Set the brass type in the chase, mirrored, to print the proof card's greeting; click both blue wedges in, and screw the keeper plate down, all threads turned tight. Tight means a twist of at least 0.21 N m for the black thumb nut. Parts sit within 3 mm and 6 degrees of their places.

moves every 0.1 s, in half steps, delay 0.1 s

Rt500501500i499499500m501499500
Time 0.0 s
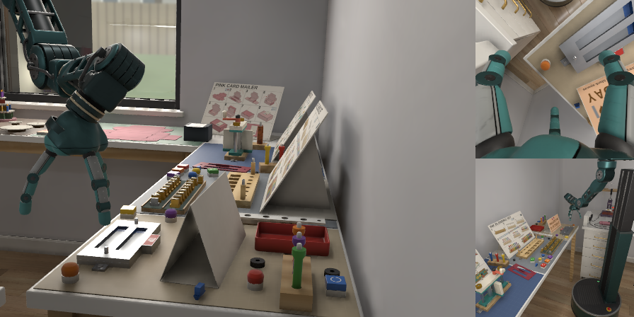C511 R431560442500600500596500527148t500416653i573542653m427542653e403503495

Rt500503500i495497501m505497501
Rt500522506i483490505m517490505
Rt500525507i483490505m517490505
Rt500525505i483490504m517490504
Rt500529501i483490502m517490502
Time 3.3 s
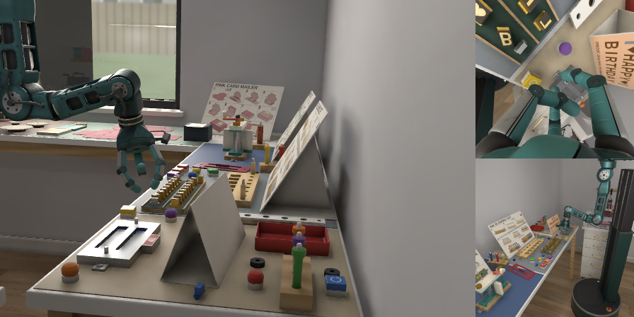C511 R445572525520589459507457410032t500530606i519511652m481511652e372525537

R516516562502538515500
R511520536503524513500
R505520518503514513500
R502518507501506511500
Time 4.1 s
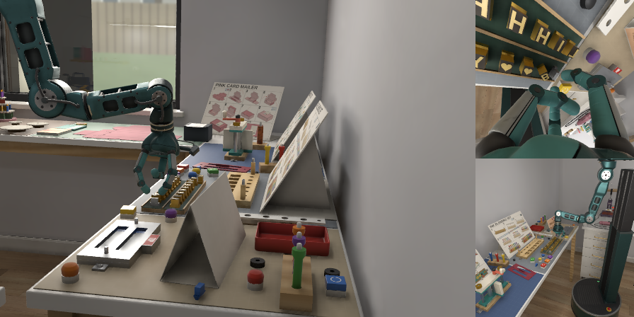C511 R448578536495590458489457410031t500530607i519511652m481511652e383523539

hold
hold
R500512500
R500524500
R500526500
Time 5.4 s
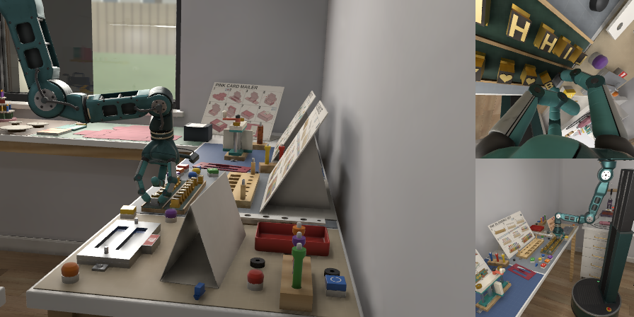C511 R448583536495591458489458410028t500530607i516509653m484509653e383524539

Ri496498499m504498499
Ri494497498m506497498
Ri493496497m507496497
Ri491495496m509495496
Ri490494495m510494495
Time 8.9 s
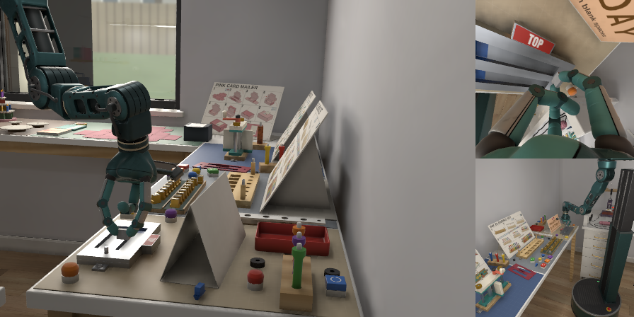C511 R446579463495592460489460409026t500530607i515509653m485508653e396515512

R500506500
hold
hold
hold
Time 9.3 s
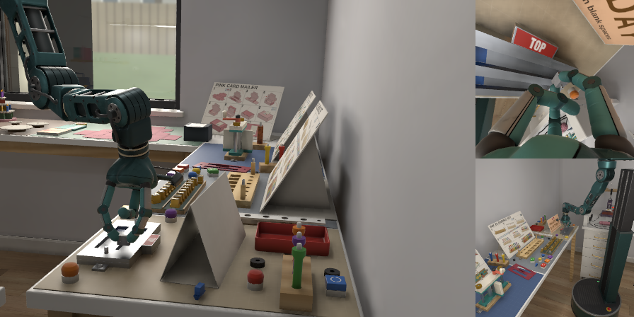C511 R446580463495592460489460409026t500530607i515509653m485508653e396515512

hold
R499502496496500499500
R498504493492498500500
R497506495
R498506499
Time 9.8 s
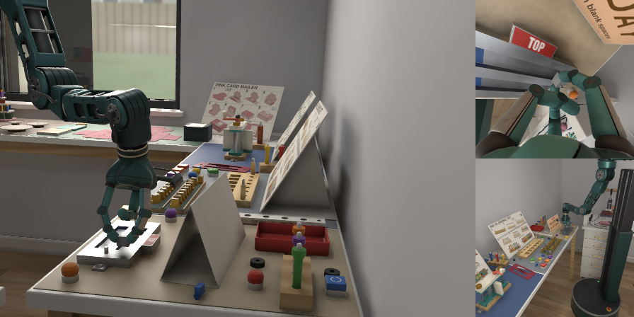C511 R446581462496590457490457410026t500530607i515509653m485508653e395516512

R500508500
R500508500
R501506498
R500506500
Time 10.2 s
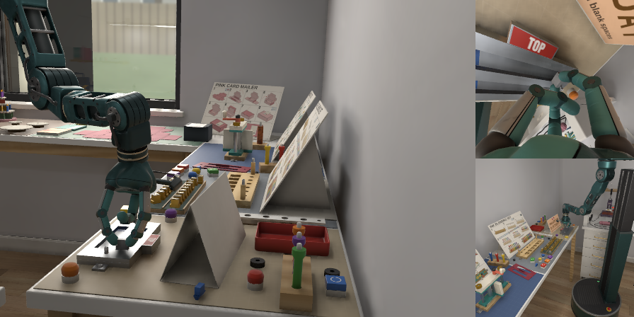C511 R445582462496590457490457410026t500530607i515509653m485508653e395516512

R499504498
R499502498
hold
R501500498
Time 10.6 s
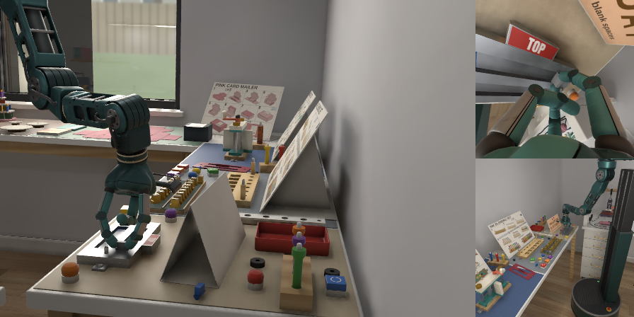C511 R445583461496590457490457410026t500530607i515509653m485508653e395516512

hold
hold
Ri504503500m496503500
Ri507504500m493504500
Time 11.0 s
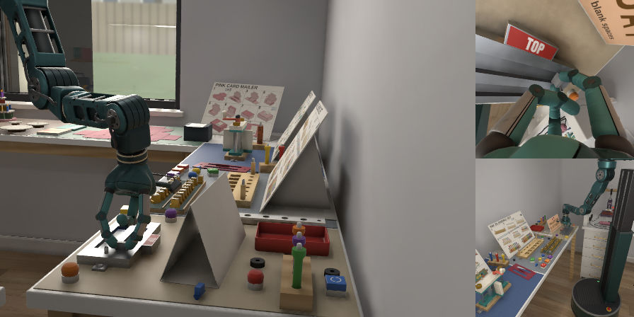C511 R445583461496590457490457410026t500530607i515509653m485508653e395515512

Ri508505500m492505500
hold
Ri499500500m499500500
Rm503498500
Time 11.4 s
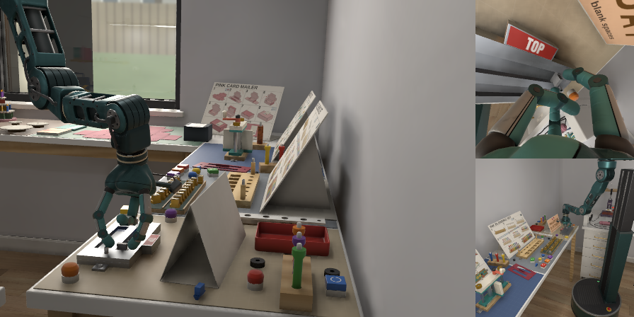C511 R445583461496590457490457410038t500530607i523513653m478513653e395515512

Ri496498500
hold
hold
hold
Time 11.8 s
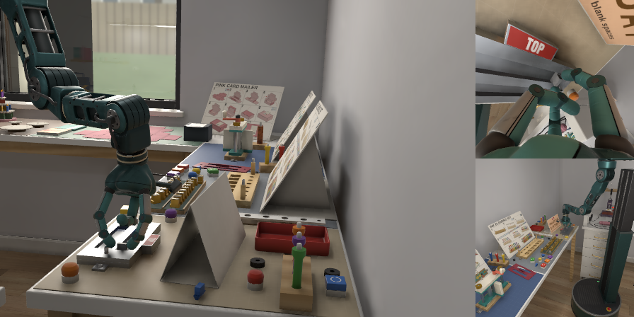C511 R445583461496590457490457410032t500530607i519511653m481511653e395515512

R499484504
R499468512499496498500
R500462539499488498500
R497470572498478499500
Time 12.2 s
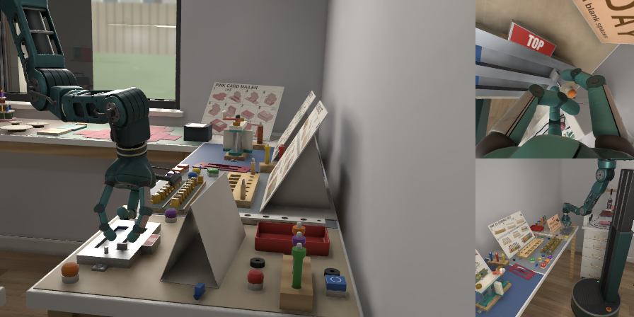C511 R445578464499590456493456410032t500530607i519511653m481511653e393517515

R498478605498468499500
R498488630499462498500
R496494644499458498500
R495496646499456498500
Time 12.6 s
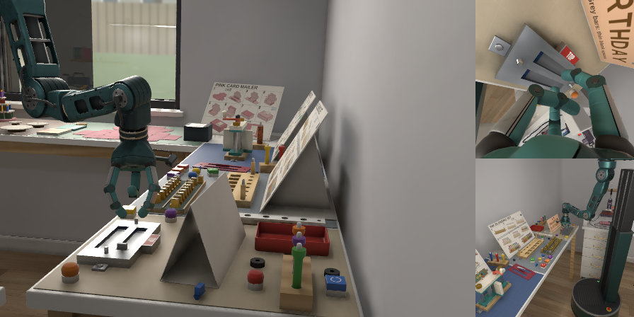C511 R445575489511589456515455412032t500530607i519511653m481511653e383523528

R496496644499456496500
R496498642499456496500
R499500641501458496500
R498500636502458499500
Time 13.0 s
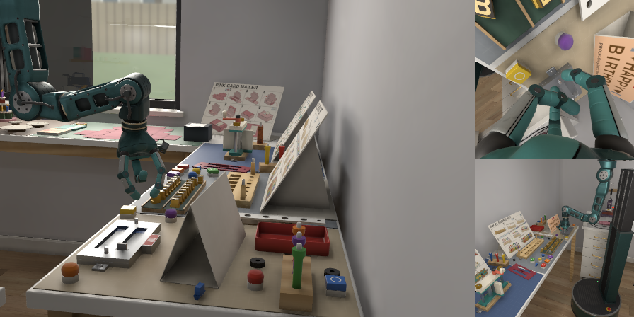C511 R445574519527588461540453421032t500530607i519511653m481511653e372525536

R499500618502464501500
R499500595502470501500
R501508565503482505500
R502516538502490509500
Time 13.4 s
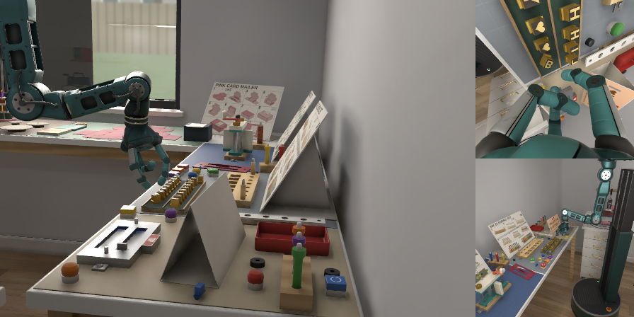C511 R445574539533589467556454431032t500530607i519511653m481511653e371525538

R504520518501496511500
R503516505502500509500
R500510500
hold
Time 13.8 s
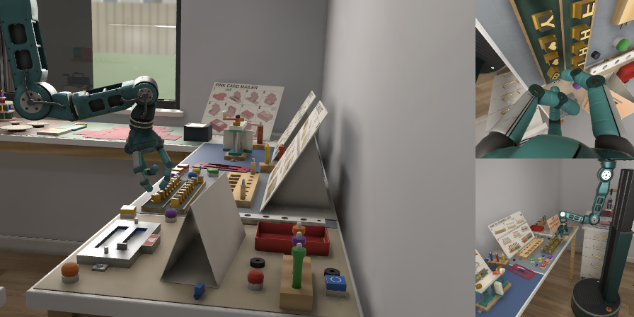C511 R445578541528591468559458431032t500530607i519511653m481511653e374525539

hold
hold
hold
R502510499499498502500
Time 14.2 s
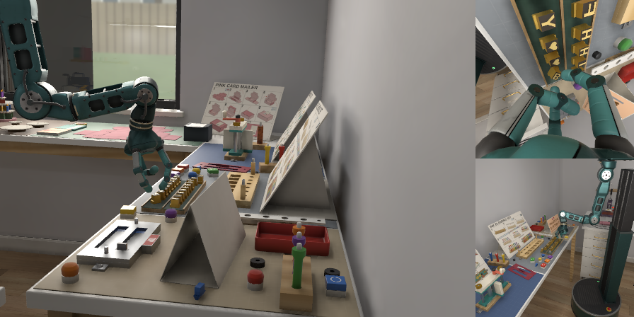C511 R445578541528591469559458431032t500530607i519511653m481511653e374525539

R504522499
R502526501499498502500
R500522500
hold
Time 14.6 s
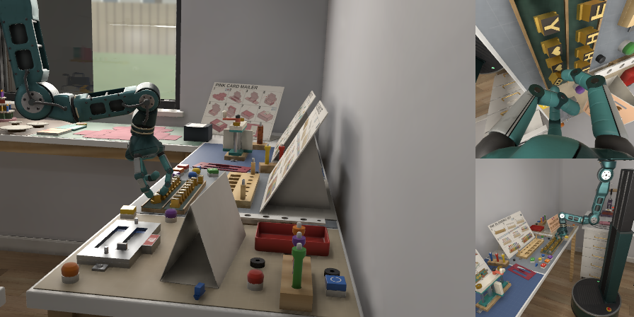C511 R445582541528591469561458432032t500530607i519511653m481511653e375525539

R500504500
hold
hold
Ri492495500m508495500
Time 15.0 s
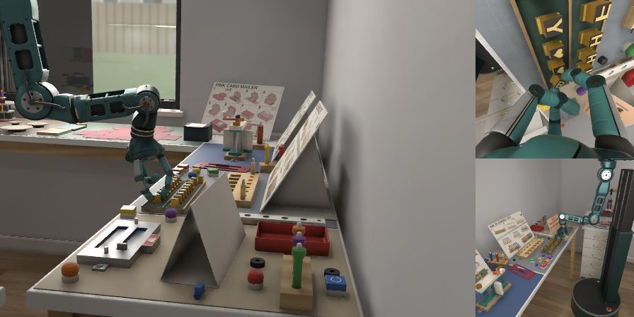C511 R445583541528591469561458432032t500529607i519511653m481511653e375525539

hold
hold
Ri491495498m510494498
Ri488493496m511494497
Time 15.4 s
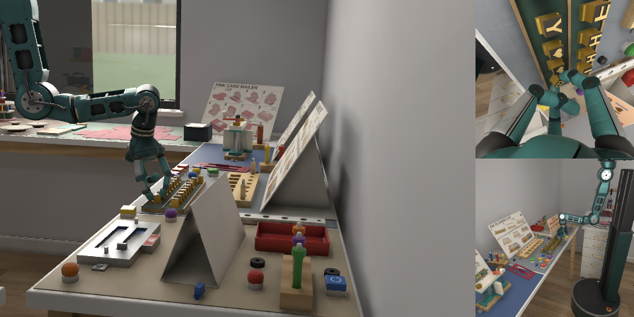C511 R445582541528591469560458432026t500530607i515509655m485509655e375525539

Ri486492494m513493495
Ri485491492m515491492
hold
Ri485491492
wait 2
R498492499501498490500
R497480497499494481500
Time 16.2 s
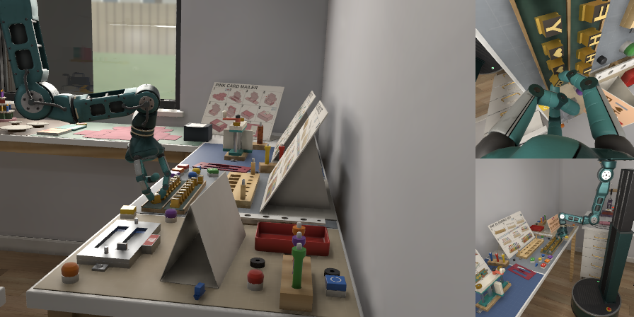C511 R446582541528591469560458432025t500530607i514508655m485509655e373525539

R495470480497482481500
R493468459494466484500
R488468428489446487500
R486470407484432491500
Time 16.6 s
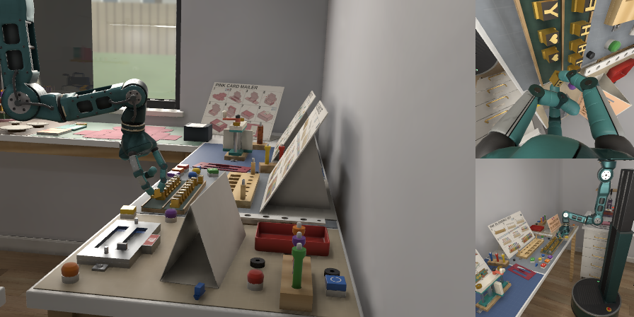C511 R445576536545585473565448444025t500530607i514508655m485509655e364526538

R487478395480422497500
R486484391479420501500
R487490389479418507500
R487492389479418509500
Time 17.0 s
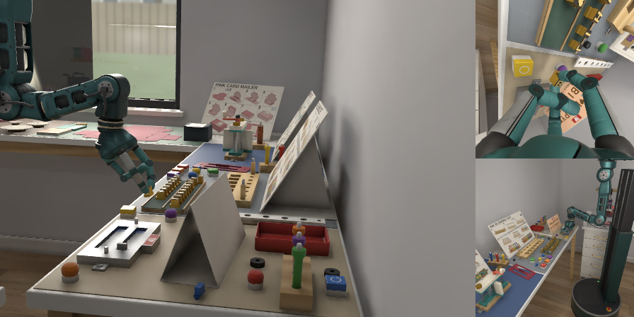C511 R442572515557582492581442492025t500530607i514508655m485509655e363526538

R489496387482416514500
R488498383485414519500
R491502379488410520500
R491506379493408519500
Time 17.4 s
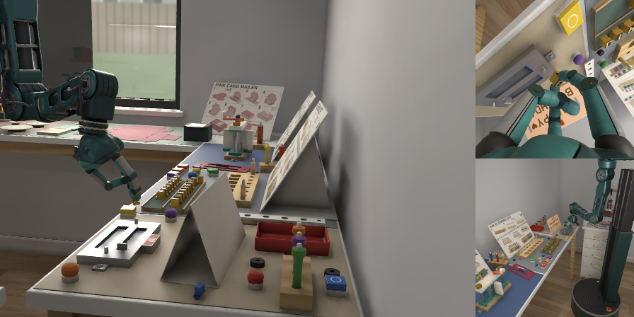C511 R439571492546587516574452547025t500530607i514508655m485509655e376524528

R490510383495408517500
R491512388498412514500
R491512404499424510500
R495510420498436506500
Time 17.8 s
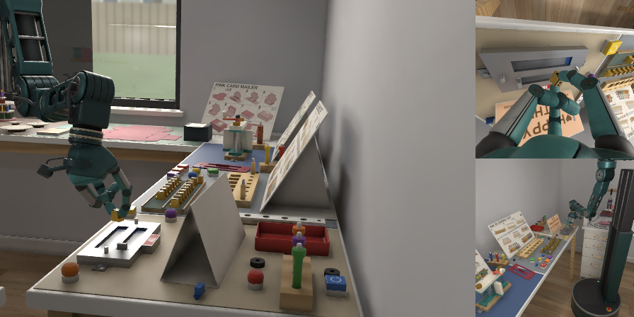C511 R436574470519591537535458584025t500529607i514508655m485509655e388517510

R497514443499454504500
R499518466499472502500
R500520484500486500500
R502518494
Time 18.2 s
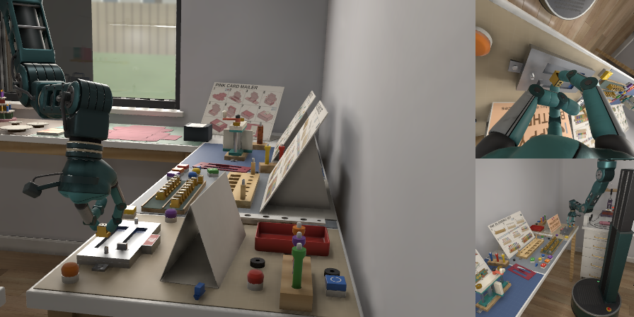C511 R435577459505591542511458590025t500530607i514508655m485509655e392513502

R502510501498500499500
R499504502
hold
hold
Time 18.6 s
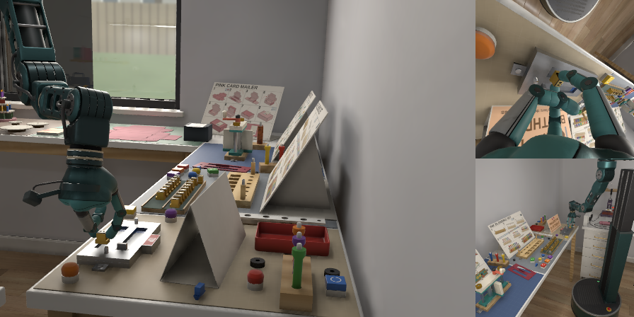C511 R435579459505591541510458590025t500530607i514508655m485509655e392513502

hold
R501502498
R501506498498502501500
R501506498
R500506500
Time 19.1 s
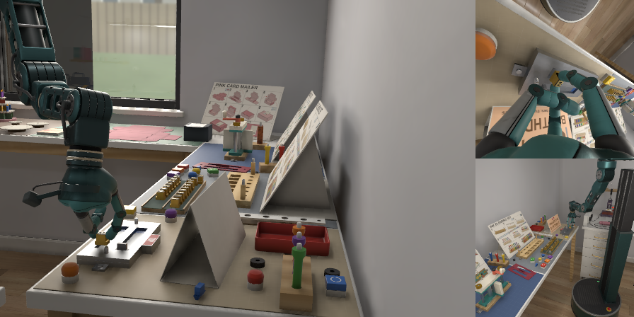C511 R435580459505591540511459591025t500530607i514508655m485509655e393513502

R500506500
R498506499
R498508499
R498510499
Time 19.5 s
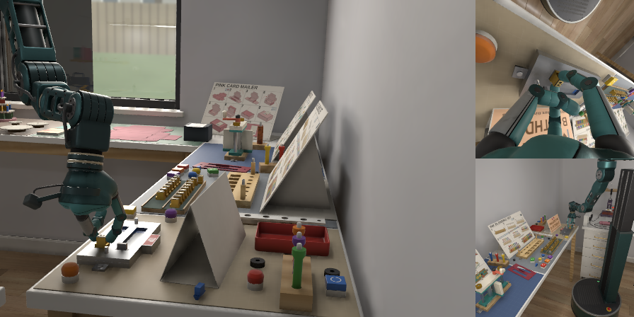C511 R435581459505591540511460591025t500530607i514508655m485509655e393513502

R501508498
R501504496
hold
hold
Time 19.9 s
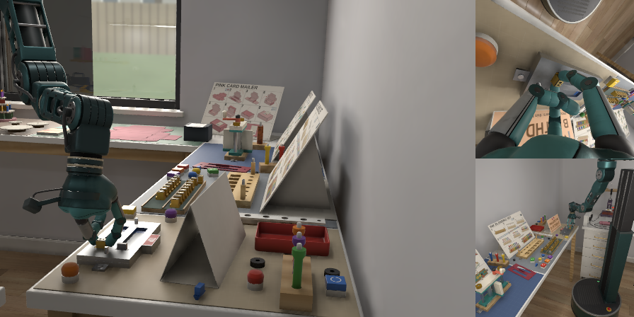C511 R435583458505591540511459591025t500529607i514508655m485509655e393512502

hold
Ri503502500m494503500
Ri504503500m492505500
R500500500i505503500
Rm494503500
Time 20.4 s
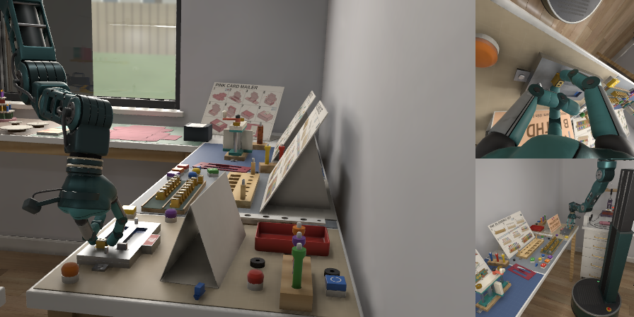C511 R435583458505591540511460591033t500530607i518510655m479512655e393512502

Ri501500499m500500499
hold
Ri499500498m502499498
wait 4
R501482504
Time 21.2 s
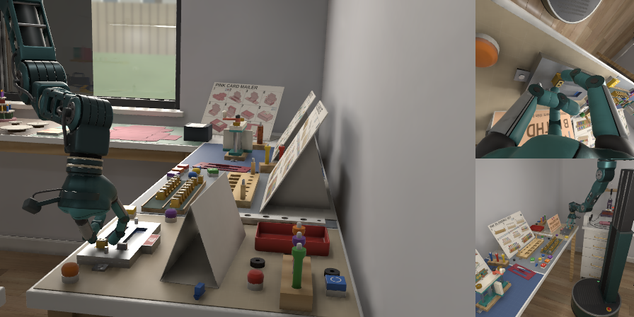C511 R435583458505591540511460591033t500530607i518510653m479512653e393512502

R503466511
R512464539
R523470568
R534480603502500501500
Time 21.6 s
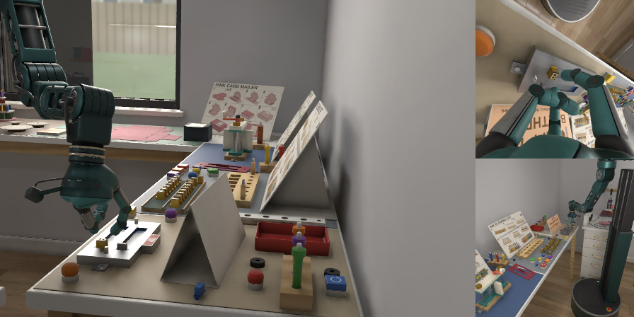C511 R436577463505592540511460591033t500530607i518510653m479512653e392515507

R541486625
R544494636502500499500
R546496637
R546498637504500499500
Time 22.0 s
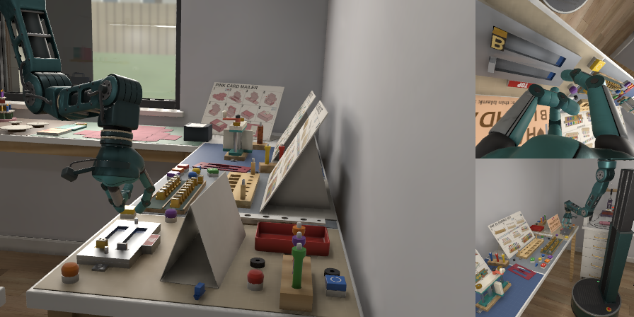C511 R445574489505592540511460591033t500529607i518510653m479512653e390520521

R546498635
R546498635
R545500632
R540500619
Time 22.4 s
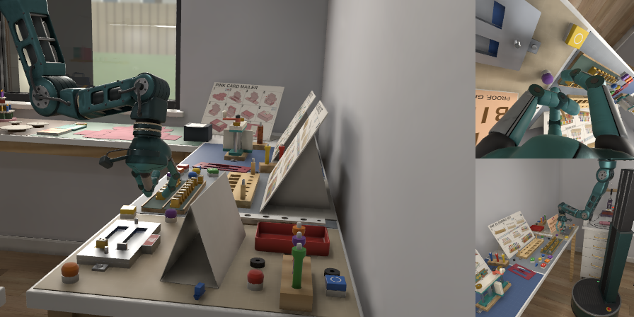C511 R454574516505591541511459591033t500530607i518510653m479512653e391521530

R535500599
R525506567
R516516542
R507520521
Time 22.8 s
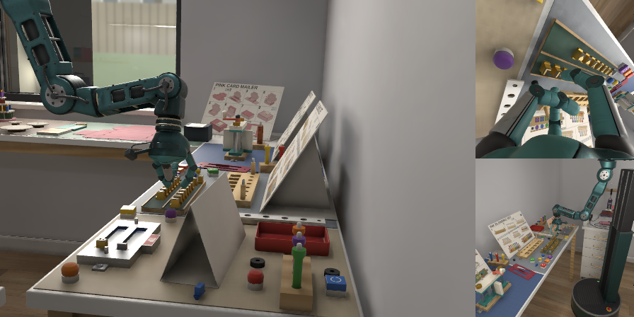C511 R460575534505591541511459591033t500530607i518510653m479512653e394520534

R502518507
hold
R501504498502500501500
R500500500
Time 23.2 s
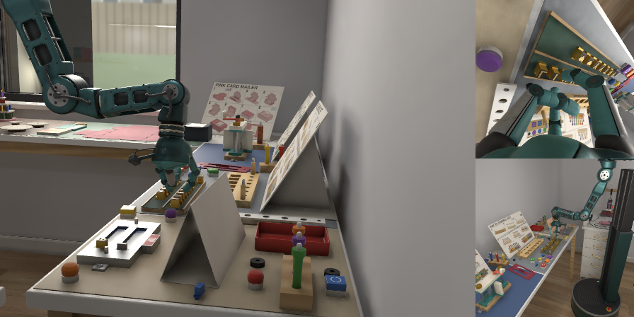C511 R461578536505591541511458590033t500530607i518510653m479512653e394520535

hold
hold
hold
R501510498
R501522498
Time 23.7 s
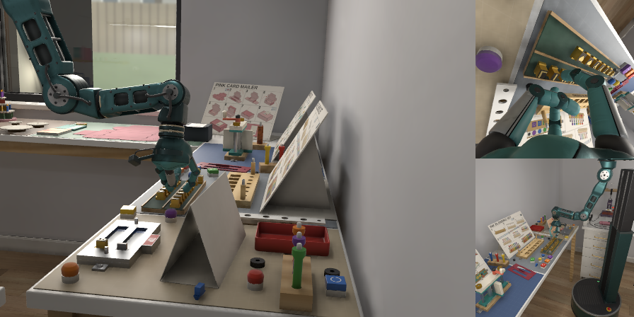C511 R461578536505591542511458590033t500530607i518510653m479512653e394520534

R501524498
R500520500
R500512500
hold
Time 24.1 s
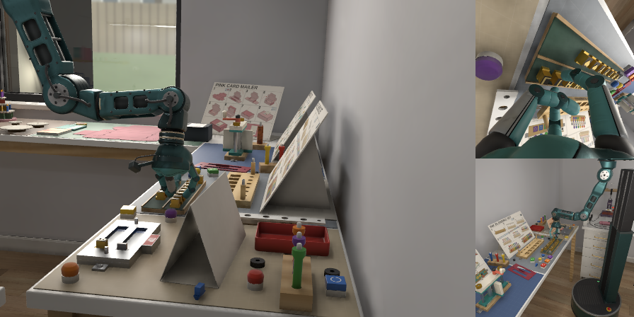C511 R461582536505591542511458590033t500529607i518510653m479512653e394520534

hold
hold
Ri492496500m507496501
hold
Rm508495500
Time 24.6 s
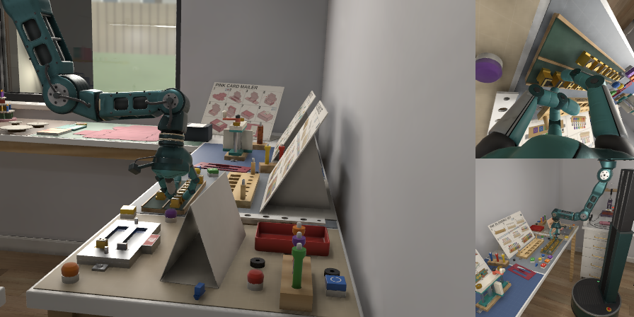C511 R461583536505591542511458590029t500530607i516509653m482511654e394520534

Ri492496498m510494498
Ri489494496m512493496
Ri487492494
Ri485491492
hold
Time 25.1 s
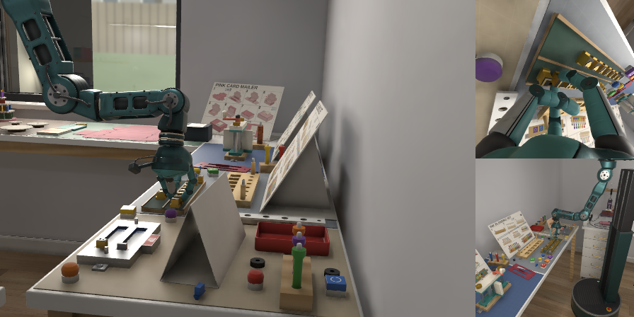C511 R461582536505591542511458590026t500530607i514508654m484509655e394520534

hold
hold
R500484500
R501464498
